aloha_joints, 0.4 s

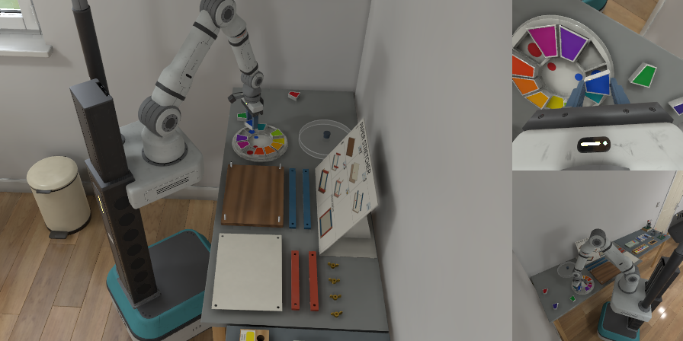R joints -11 38 123 0 19 18, 489 80 56, 0 0 -100, 13 99 0, 46. Torso joints 556. Base. Camera -451 -1340 1414, 41 60 -69, 83 -55 1
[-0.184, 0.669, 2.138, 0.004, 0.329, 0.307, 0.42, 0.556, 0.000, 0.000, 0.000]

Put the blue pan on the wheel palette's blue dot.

[-0.184, 0.677, 2.146, -0.004, 0.313, 0.303, 0.34, 0.556, 0.000, 0.000, 0.000]
